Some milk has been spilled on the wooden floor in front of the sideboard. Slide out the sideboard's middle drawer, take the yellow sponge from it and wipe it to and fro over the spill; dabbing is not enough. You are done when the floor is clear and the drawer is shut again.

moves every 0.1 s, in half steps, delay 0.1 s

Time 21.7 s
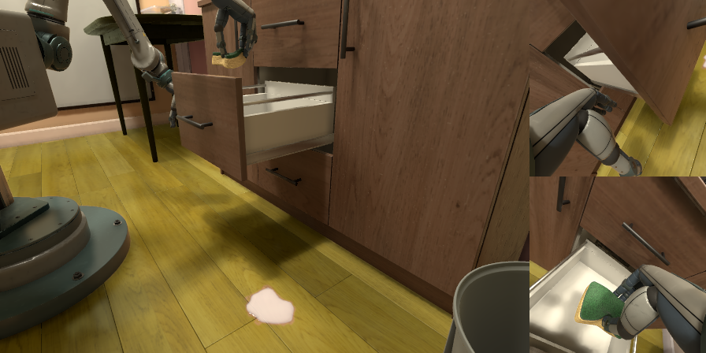C522 R480498447493600495586508551033t516518623i521566623m504565624r487560620l472559608e403462375 L436550488499600500401499487093t515510622i521397619m504395623r487394619l472398598e373426479

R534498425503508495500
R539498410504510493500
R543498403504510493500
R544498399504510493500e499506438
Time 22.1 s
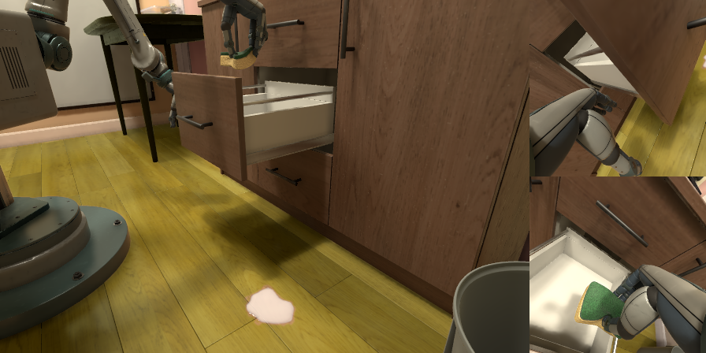C522 R488498430497600498589503545033t516518623i521566623m504565624r487560620l472559608e404462364 L436550488499600500401499487093t515510622i521397619m504395623r487394619l472398598e373426480

R543498401504510493500e498512442
R543498401502510492500e496512450
R545496401502512492500e494510458
R545498403504512493500e496512462
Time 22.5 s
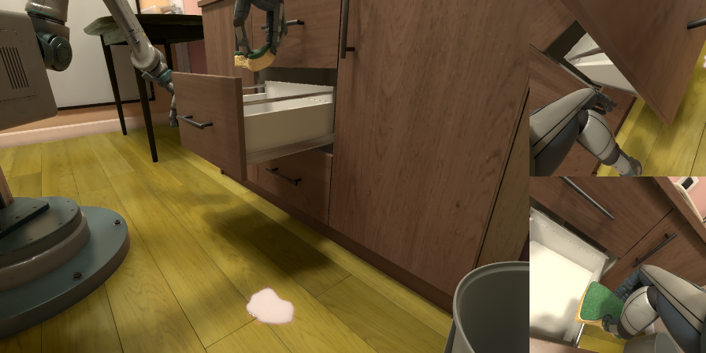C522 R498497408503600500593497538033t516518623i521566623m504565624r487560620l472559608e403463351 L436550488499600500401499487093t515510622i521397619m504395623r487394619l472398598e373426480

R546498399504512493500e495514464
R544500399502510492500e496516471
R542512405502510490500e498522471
R539534410502510492500
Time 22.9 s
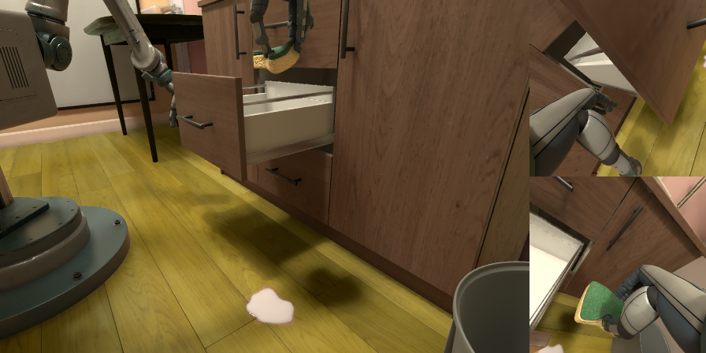C522 R508497387509600502595491530033t516518623i521566623m504565624r487560620l472559608e403466344 L436550488499600500401499487093t515510622i521397619m504395623r487394619l472398598e374426480

R528562432504510493500
R519586457501508494500
R509604477501506496500
R501608494e501538478
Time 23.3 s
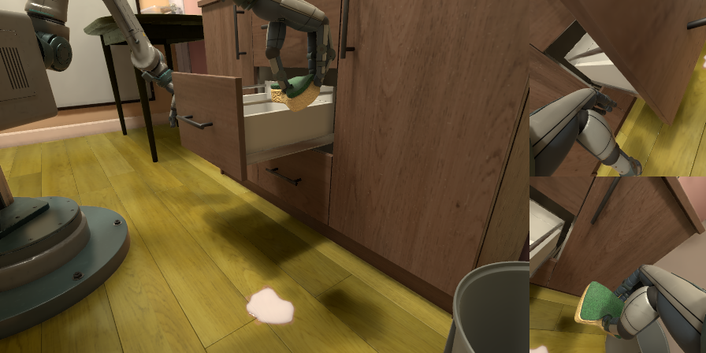C522 R514513373514599502596486523033t516518623i521566623m504565624r487560620l472559608e402473338 L436550488499600500401499487093t515510622i521397619m504395623r487394619l472398598e373426479

R498608500500502498500e502542482
R500608500503502496500
R500608502501502496500
R498612500500504498500
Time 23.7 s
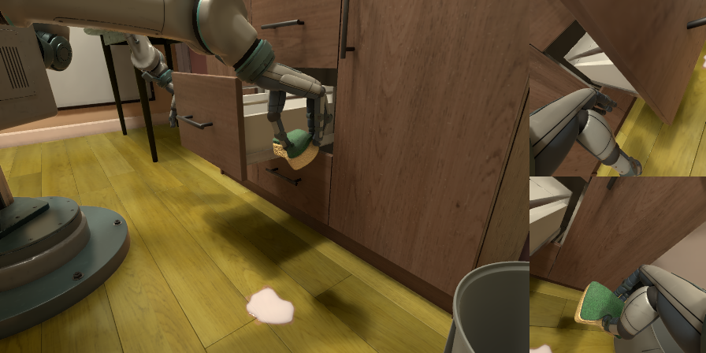C522 R514533373515599503596484522033t516518623i521566623m504565624r487560620l472559608e403481334 L436550488499600500401499487093t515510622i521397619m504395623r487394619l472398598e374426479

R498608502e507544508
R500606500500502498500e508548512
R500604502501502496500e511546517
R500596500501504496500e510548520
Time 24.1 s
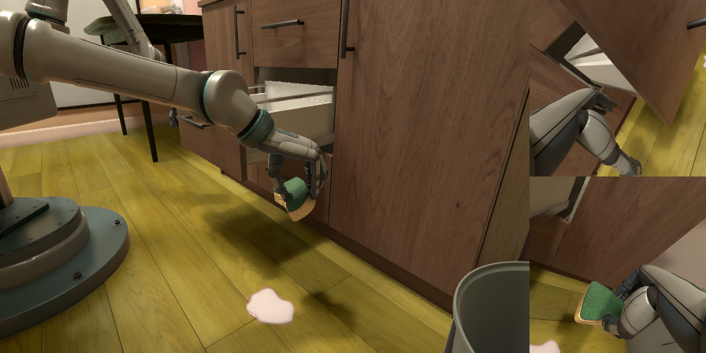C522 R513560373517599503597483519033t516518623i521566623m504565624r487560620l472559608e405490336 L436550488499600500401499487093t515510622i521397619m504395623r487394619l472398598e373426479

R500574500
R498552500
R500524500
R500508500
